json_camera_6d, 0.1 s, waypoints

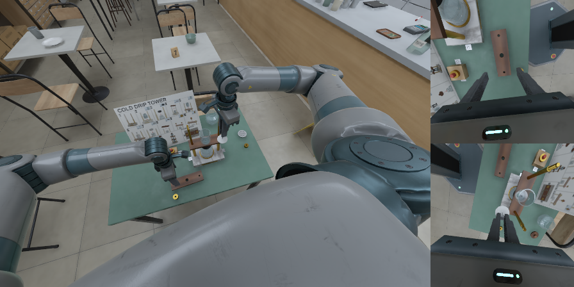R 34 -48 632, 0 52 85, -44 -77 47, 11. L -197 155 704, 0 52 86, 33 81 -49, 83. Base. Camera 803, 0 -52 -85
{"right": {"position": [0.034, -0.048, 0.632], "rotation": [-0.899, 0.373, -0.229, -0.437, -0.768, 0.468], "gripper": 0.011}, "left": {"position": [-0.197, 0.155, 0.704], "rotation": [0.943, -0.286, 0.171, 0.333, 0.807, -0.489], "gripper": 0.083}, "base": [0.000, 0.000, 0.000]}

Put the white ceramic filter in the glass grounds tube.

{"right": {"position": [-0.044, -0.088, 0.621], "rotation": [-0.898, 0.376, -0.230, -0.441, -0.768, 0.465], "gripper": 0.000}, "left": {"position": [-0.203, 0.179, 0.717], "rotation": [0.943, -0.285, 0.171, 0.333, 0.806, -0.489], "gripper": 0.083}, "base": [0.000, 0.001, 0.000]}
